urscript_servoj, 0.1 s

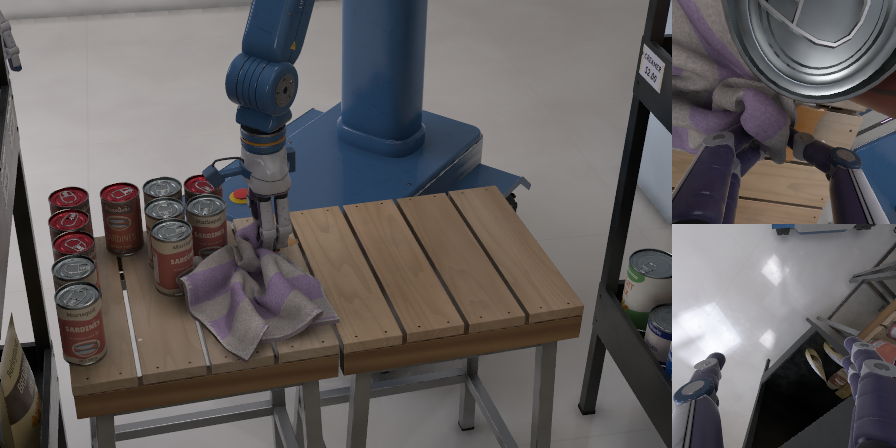R joints 115 0 64 0 -51 -90, 659 -225 683, 0 0 -100, 0 100 0, 126, tips 0 -75 146, 12 74 147, -12 74 147. L joints 99 3 69 -1 -28 55, 592 248 504, 1 1 -100, -55 -83 -1, 0, tips 0 5 141, 12 -14 146, -12 -9 144. Torso joints 530. Camera 1599 1037 1358, -70 -47 -54, -56 83 1
servoj([2.0110, 0.0000, 1.1089, -0.0004, -0.8866, -1.5705]) # right
rq_move(0) # right
set_thumb([0.000, -0.075, 0.146]) # right
set_index([0.012, 0.074, 0.147]) # right
set_middle([-0.012, 0.074, 0.147]) # right
servoj([1.7193, 0.0469, 1.2012, -0.0234, -0.4930, 0.9593]) # left
rq_move(255) # left
set_thumb([0.000, 0.005, 0.141]) # left
set_index([0.012, -0.014, 0.146]) # left
set_middle([-0.012, -0.009, 0.144]) # left
set_torso([0.530])

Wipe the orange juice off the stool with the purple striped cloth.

servoj([2.0096, -0.0002, 1.1062, -0.0002, -0.8881, -1.5705]) # right
servoj([1.7407, 0.0153, 1.2755, 0.0016, -0.4457, 0.8989]) # left
set_thumb([0.000, -0.016, 0.127]) # left
set_index([0.012, 0.011, 0.134]) # left
set_middle([-0.012, 0.011, 0.134]) # left
